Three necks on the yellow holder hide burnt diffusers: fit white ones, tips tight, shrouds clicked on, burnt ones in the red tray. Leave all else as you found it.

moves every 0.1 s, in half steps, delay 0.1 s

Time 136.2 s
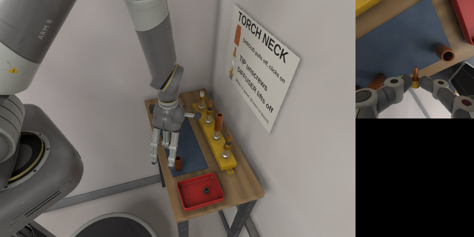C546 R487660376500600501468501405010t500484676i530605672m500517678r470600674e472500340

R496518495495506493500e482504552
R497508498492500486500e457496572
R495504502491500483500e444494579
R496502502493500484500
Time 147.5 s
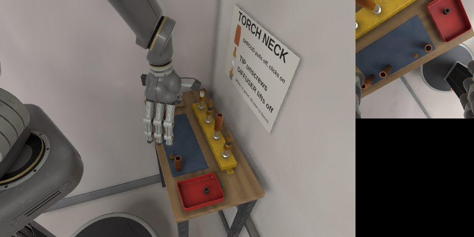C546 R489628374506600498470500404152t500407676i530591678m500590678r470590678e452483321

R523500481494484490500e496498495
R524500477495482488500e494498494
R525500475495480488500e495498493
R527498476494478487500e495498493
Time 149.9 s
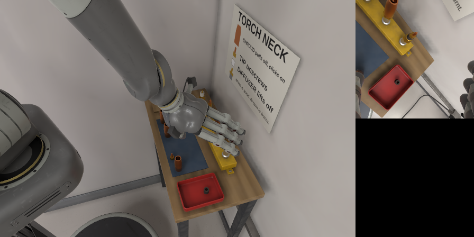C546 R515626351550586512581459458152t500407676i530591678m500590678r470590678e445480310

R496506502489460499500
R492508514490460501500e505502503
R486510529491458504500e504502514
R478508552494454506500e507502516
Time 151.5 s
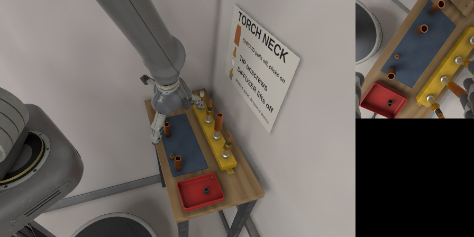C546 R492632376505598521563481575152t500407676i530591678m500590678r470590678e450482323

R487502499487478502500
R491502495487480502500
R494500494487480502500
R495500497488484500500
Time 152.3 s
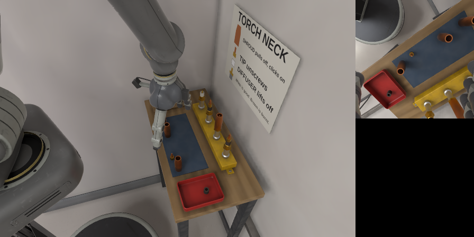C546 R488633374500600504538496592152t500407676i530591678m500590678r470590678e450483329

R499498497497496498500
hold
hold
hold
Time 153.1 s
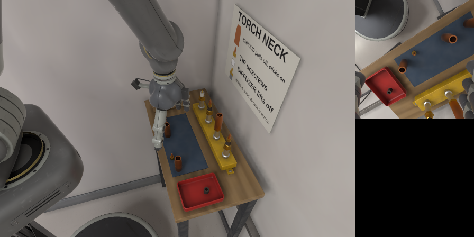C546 R488634373500600500534500594152t500411676i530586679m500586678r470586678e451484330

R500516500503498499500t500508500i500489500m500489500r500488500
R500518500t500507500i500489500m500489500r500488500
R499522497t500506500i500489500m500489500r500488500
R498526499503500499500t500507500i500489500m500489500r500488500
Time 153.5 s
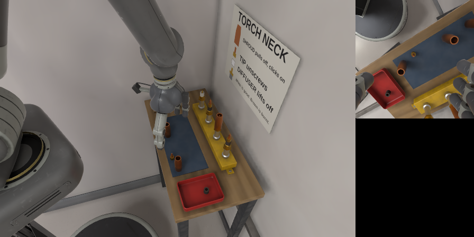C546 R488637373500600501533498594125t500423676i530571678m500571678r470569678e453485331

R500528500t500507500i500489500m500489500r500488500
R498530499503500499500t500508500i500489500m500489500r500488500
R500532500t500509499i500489500m500489500r500488500
R500534500504500498500t500510499i500489500m500489500r500488500
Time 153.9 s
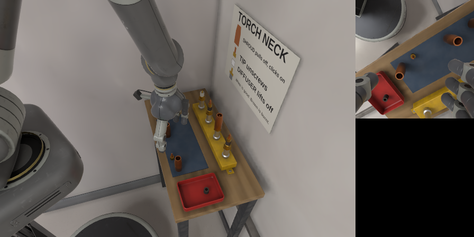C546 R488644373501600503533497594104t500431676i530559678m500558678r470555678e458488333

R501534498t500510500i500488500m500488500r500488500
R498534499503500499500t500511500i500488500m500488500r500488500
R500534500504500498500t500511500i500488500m500488500r500488500
R500536500504500498500t500511500i500488500m500488500r500488500
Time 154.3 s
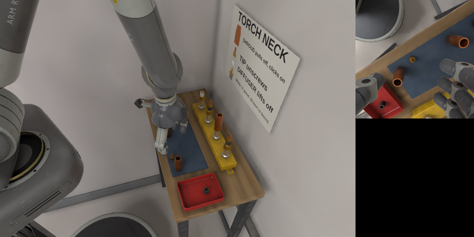C546 R487651373501600505533495594081t500441676i530545678m500545678r470542678e463492337

R498534499503500499500t500511500i500488500m500488500r500488500
R500532500504500498500t500512500i500487500m500487500r500488500
R501532498504500498500t500512500i500487500m500487500r500488500
R500528500503500499500t500512500i500488500m500488500r500495500
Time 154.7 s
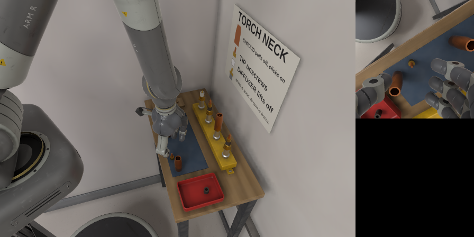C546 R488659373503600508533492594055t500453676i530531678m500531678r470528678e467497342

R500526500503500499500t500512500i500494500m500494500r500495500
R500522500t500512500i500495500m500496500
R498520499t500513500
R498518499t500512500
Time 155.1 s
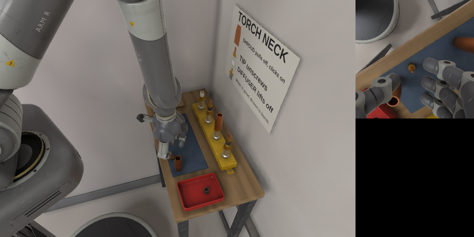C546 R487665373503600509533490594033t500465676i530521679m500521678r470521678e471501346

R500514500t500502499i500498499m500497499r500498499
R500510500t500503500i500500499m500499500r500499500
R500508500t500502499i500499499m500499499
R500506500t500506499i500498500m500498500r500498500
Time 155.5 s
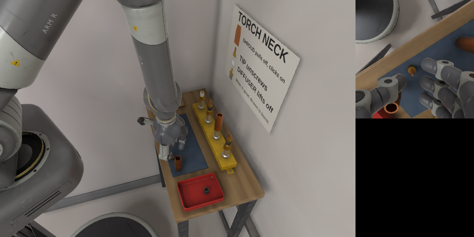C546 R487669373503600509533490594021t500475676i530518678m500519678r470519678e472503349

Rt500503500i500501500m500501500r500501500
Rt500501500i500500501m500499500r500499500
Rt500500501i500501500m500501500r500501500
Ri500501500
R500504500
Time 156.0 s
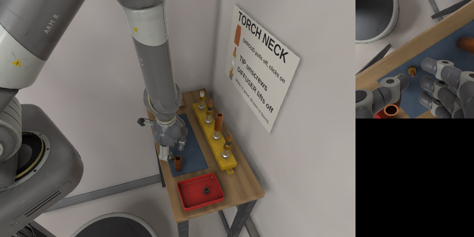C546 R487669373503600509533490594017t500478676i530518678m500518678r470518678e472504349

R501518498
R499530497
R500534500
R500530500t500505500i500496500m500496500r500496500
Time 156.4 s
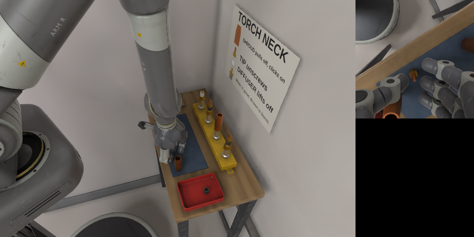C546 R487674373503600509533490594017t500478676i530519678m500519678r470519678e474507352

R498518499501498498500t500506500m500495500r500495500
Ri500495500
Rt500506500i500495500m500495500r500495500
Rt500506500i500495500m500495500r500495500
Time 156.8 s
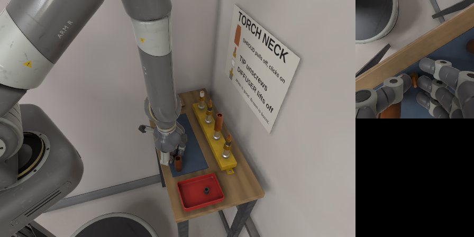C546 R487677373504599510532489594008t500483676i530515678m500514678r470515678e475511356

Rt500503500i500495500m500495500r500495500
Rt500500499i500495500m500500499r500495500
Ri500495500m500500499r500496500
Rt500506498i500500499m500496499r500500499
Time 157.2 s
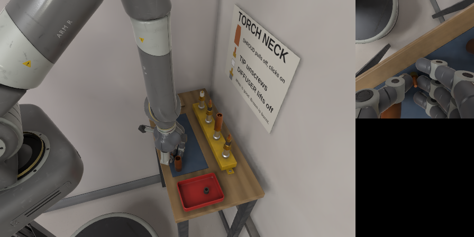C546 R487677373504599510532489594006t500485677i530509678m500513679r470509678e475511356

R500500500500502500500t500509497i500500499m500494499r500499499
R500500500t500512496i500499498m500493498r500498498
Rt500510496m500492497
Rt500508497
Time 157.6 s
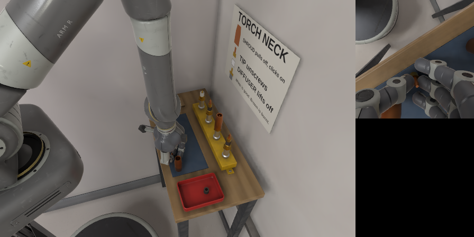C546 R487677373504599510533489594003t500488676i530508677m500514679r470507677e475511356

R500496500i500499500m500490496
R502478501500498500500
R502458504500494500500
R510434519500482500500
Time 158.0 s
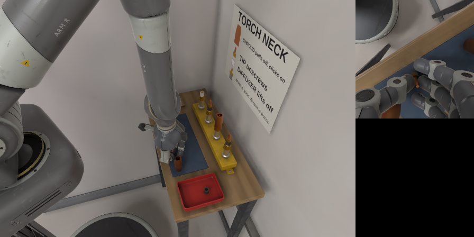C546 R487675373504599510533490594003t500488676i530507676m500514679r470506676e474509354

R520420541501464503500
R534430561499444502500
R544450576500428500500
R546466586501422503500
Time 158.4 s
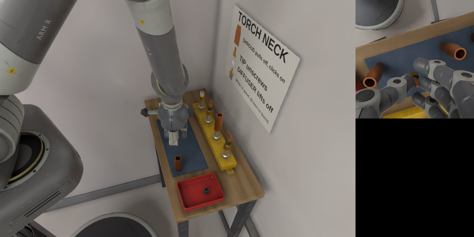C546 R493659383500599510500490599003t500488676i530507676m500514679r470506676e473501340

R547474587501422503500
R546478586502424501500
R544478585502422501500
R543478586502422501500
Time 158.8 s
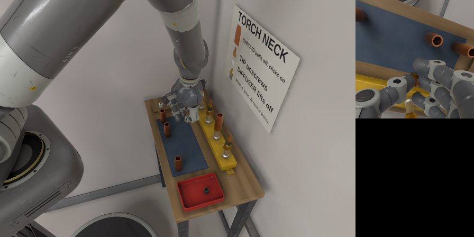C546 R502654400494599509450490586003t500488676i530507676m500514679r470506676e483510334

R543478586501422498500
R542476584501422498500
R542476584500424500500
R540480580502426501500
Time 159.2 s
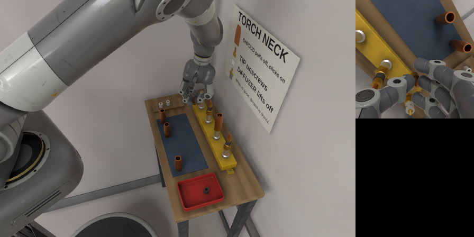C546 R512648421489599503407489536003t500488676i530507676m500514679r470506676e490522341

R535482573503432499500
R527486554501450498500
R517490535501468498500
R509496517501484498500
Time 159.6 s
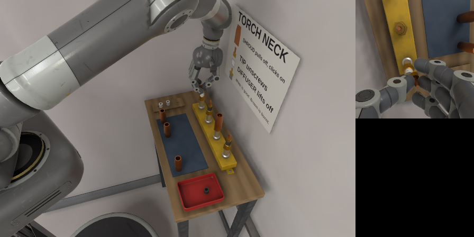C546 R519644435488599498401488492003t500488676i530507676m500514679r470506676e491532353

hold
hold
hold
R502504501t500506498m500489496
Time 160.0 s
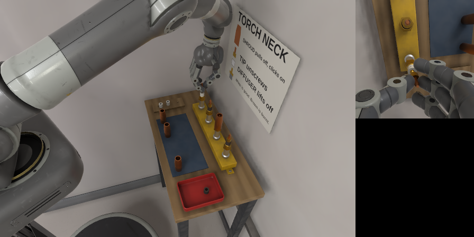C546 R520644436489599498401488488003t500488676i530507676m500514679r470506676e491534355

R504508500
R503510499
R501508498
R500506500
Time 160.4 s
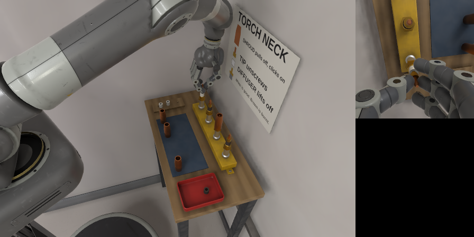C546 R521645436489599498401489488003t500488676i530507676m500514679r470506676e491535356

R500506500
R500506500
R500506500
hold
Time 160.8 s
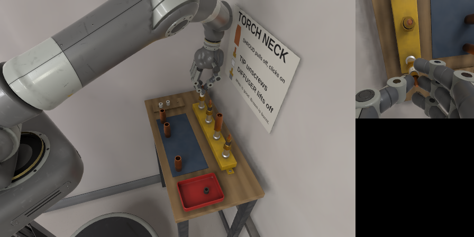C546 R521647436489599498401489488003t500488676i530507676m500514679r470506676e491536356

hold
R498502499499542497500e482472511
R497502498498586495500e457442531
R496502500497598494500e439436546
R497502501497596494500e446452543
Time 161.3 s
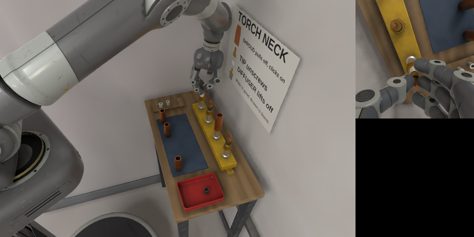C546 R520647436491600501402491519003t500488676i530507676m500514679r470506676e487530359

R497502501497594494500
R497502501496596495500
R496502502496596495500
R498502503495598497500
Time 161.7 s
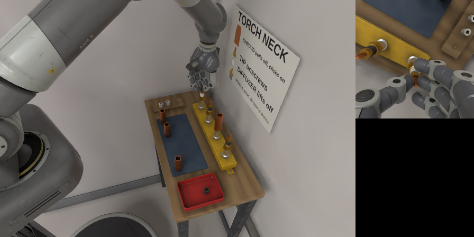C546 R520647436497600503441496581003t500487676i530507676m500513679r470506676e477521367

R498502503494602499500
R499502502494606499500
R499502502496608500500
R499502502498610499500
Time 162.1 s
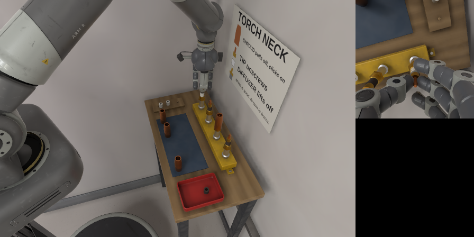C546 R520647436500600500515500599003t500487676i530507676m500513679r470506676e470520373

R500502500500612500500
R502502501500612500500
R502502501498610499500
R500502500498610499500
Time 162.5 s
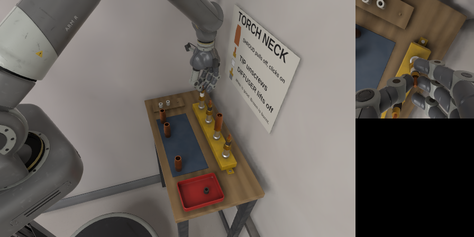C546 R520647436499600500585501553003t500487676i530507676m500513679r470506676e464520379

R500502500500612500500
R500502500500614500500
R500502500498616499500
R500502500498616499500
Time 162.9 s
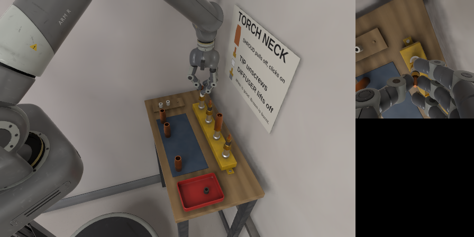C546 R520647436499600500598501480003t500487676i530507676m500513679r470506676e458521385

R501502498498616499500
R501502498500616500500
R501502498500616500500
R499502497498616499500
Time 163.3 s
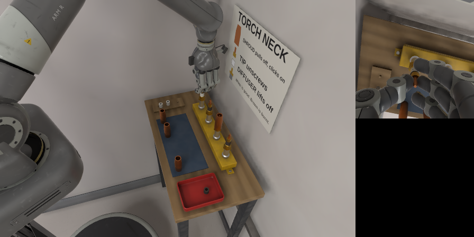C546 R520647436499600500545500411003t500487676i530507676m500513679r470506676e451524392

R498502499498616499500
R498502499498614499500
R498502499500612500500
R498502499500598500500
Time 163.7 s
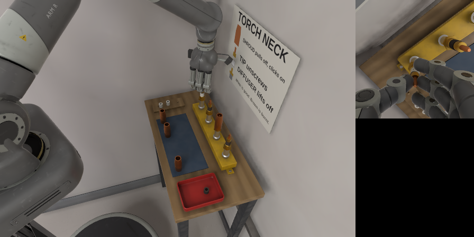C546 R520647436500600500459500409003t500487676i530507676m500513679r470506676e443529398

R498502499500554500500
hold
R498502499500500500500
hold
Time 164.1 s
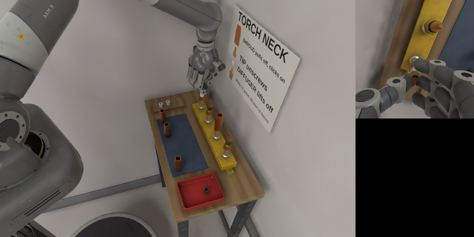C546 R520647436500600500416500446003t500487676i530507676m500513679r470506676e440532401

Rt500506498m500494498
Rt500501500m500499500
R498502499500482500500t500499500i500501500m500501500r500501500
R498504499500440500500t500497500i500503500m500503500r500503500
R498506499499404502500t500496499i500504500m500504499r500504500
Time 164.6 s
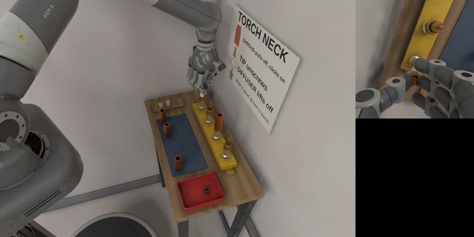C546 R520647436500600500417500444004t500486677i530507676m500513679r470506676e440532401

R500504500499388502500t500495499i500507500m500506499r500507500
R500502500502384501500t500489499i500512501m500511500r500512501
R500502500502384501500t500489499i500511501m500506500r500512501
R500500500500384500500t500494500i500509502r500509502
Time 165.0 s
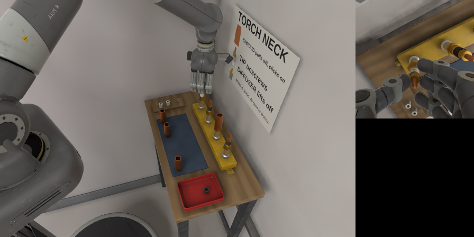C546 R520648436499600499476499403013t500481676i530512676m500518678r470511676e447527396

R502502501500384500500t500499500
R502502501502384501500r500502501
R501502498502384501500i500501500
R501500498502384501500r500501500
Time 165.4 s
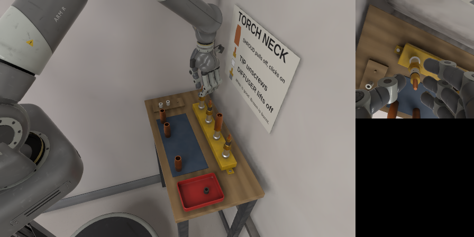C546 R520649436500600499569500428026t500474676i530522678m500523678r470522678e454523390

R500502500502384501500
R500504500499386502500
R500502500500388500500
R500502500502390501500
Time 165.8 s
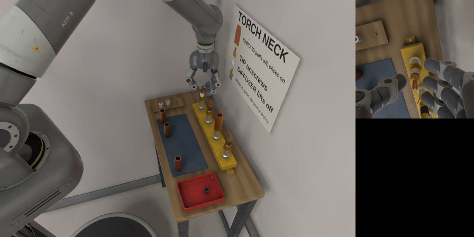C546 R520649436500600499600500509025t500475676i530522678m500523678r470522678e461522383

R499500497500390500500
R501502498500390500500
R500502500499390502500
R500504500499390502500
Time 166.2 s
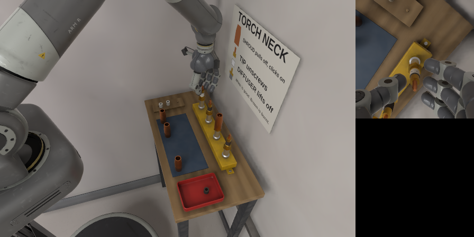C546 R520649436500600500558500581025t500475676i530522678m500523678r470523678e467521377

R500504500502390501500
R500502500502390501500
R500502500500392500500
R500502500500394500500
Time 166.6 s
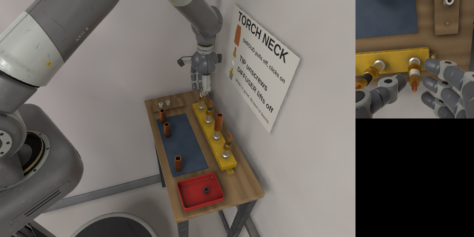C546 R520650436500600500487500599025t500475676i530522678m500523678r470523678e473522372

R500502500499396502500t500505500i500495500m500492500r500495500
R501502498499396502500m500490500
R500500500502396501500t500505500i500495500m500495500r500495500
R500500500502394501500t500505500i500495500m500495500r500495500
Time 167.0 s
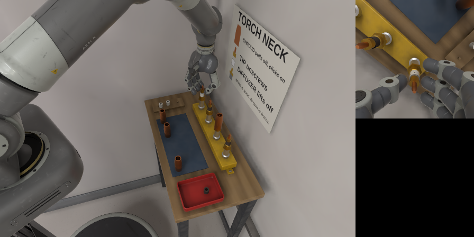C546 R520651436499600499413500549017t500478676i530520678m500518678r470520678e478524368

R501500498500404500500t500505500i500495500m500500499r500495500
R500500500500444500500t500502500i500499500m500499499r500499500
R500500500500492500500t500503498i500500499m500497498r500500499
R497500501500546500500t500505497i500499499m500494498r500499499
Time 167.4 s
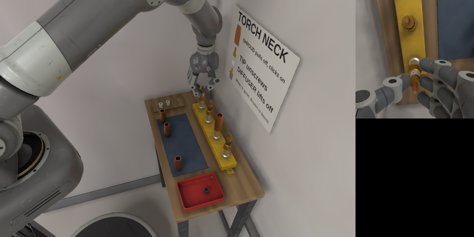C546 R520651436499600499401499486013t500482676i530515678m500517678r470515678e482526364

R499500502500588500500t500508496i500497498m500493498r500497498
R500498500500604500500i500497499r500497499
R500498500498606499500
R498500499498606499500m500493498
